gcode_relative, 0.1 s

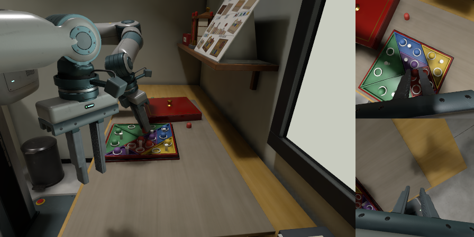R 470 -441 969, 0 0 -100, -64 -76 0, 31. L 568 -81 896, 29 20 -94, 58 -81 0, 24. Base. Camera 597 -800 1247, 12 91 -40, 99 -12 4

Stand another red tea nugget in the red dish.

T2 G91 G1 X-8.8 Y-5.3 Z-8.3 A-0.1 B0.0 C-0.9 S21.6
